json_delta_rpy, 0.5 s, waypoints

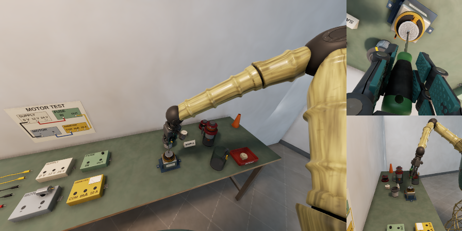R 636 -14 1115, 29 12 -95, -44 90 -2, 31. Base. Camera 138 -6 1619, 83 -5 -55, -6 -100 0

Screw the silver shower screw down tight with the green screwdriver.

{"arm": {"position": {"x": -1.5, "y": 10.1, "z": -4.2}, "rotation": {"roll": 0.5, "pitch": 0.8, "yaw": -31.1}, "grip": 0.00}}
